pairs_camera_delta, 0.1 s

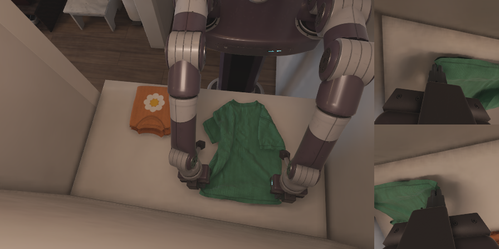R 51 207 805, 27 53 80, -95 1 32, 2. L 310 236 774, 7 52 85, -98 -11 14, 3. Base. Camera 916, -9 -34 -94

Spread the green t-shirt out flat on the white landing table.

R: position x=-5 y=+2 z=+3 rotation rx=-0.3 ry=+1.5 rz=+1.0 grip=+2 | L: position x=+2 y=+3 z=-1 rotation rx=-0.5 ry=-0.1 rz=-0.3 grip=+2 | base forward=+0 left=+0 turn_left=+0.0
